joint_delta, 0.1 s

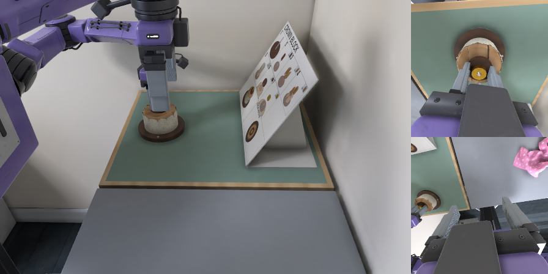R joints 140 1 62 61 104 120 -170, 489 16 343, 0 0 -100, 0 -100 0, 94. L joints 145 91 41 122 -48 -118 -123, 395 388 97, 0 0 -100, 24 97 0, 40. Torso joints 657. Base. Camera 582 -494 614, -4 80 -59, 100 3 -3

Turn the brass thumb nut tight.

L495501505501500500851500 B500500500
